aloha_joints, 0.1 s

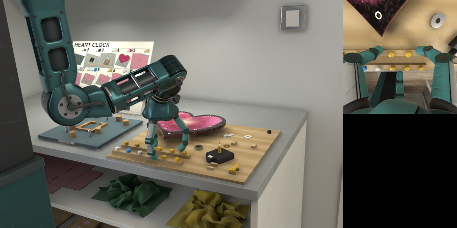R joints 27 -5 108 41 -101 97, 352 -59 893, 0 0 -100, -42 -91 0, 83, tips 0 -51 152, 42 24 152, -42 24 152. Torso joints 807. Base. Camera -411 -641 1314, 77 55 -32, 56 -82 -7
[0.470, -0.080, 1.881, 0.712, -1.763, 1.692, 0.56, 0.000, -0.051, 0.152, 0.042, 0.024, 0.152, -0.042, 0.024, 0.152, 0.807, 0.000, 0.000, 0.000]

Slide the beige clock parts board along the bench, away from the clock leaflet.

[0.468, -0.076, 1.916, 0.717, -1.792, 1.720, 0.35, 0.000, -0.043, 0.151, 0.034, 0.019, 0.150, -0.034, 0.020, 0.150, 0.807, 0.000, 0.000, 0.000]
